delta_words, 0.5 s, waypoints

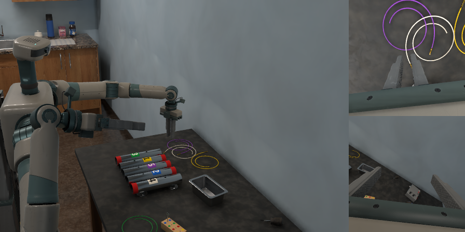R -127 510 1074, 84 29 46, 54 -37 -76, 128. L -3 993 1984, 0 100 0, 75 0 -66, 20. Base. Camera 1085, 1 40 92, 100 -2 0

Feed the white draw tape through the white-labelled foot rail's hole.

R right 1 L left 10 down 83 near 9 ccw 5 close 5 B500500500
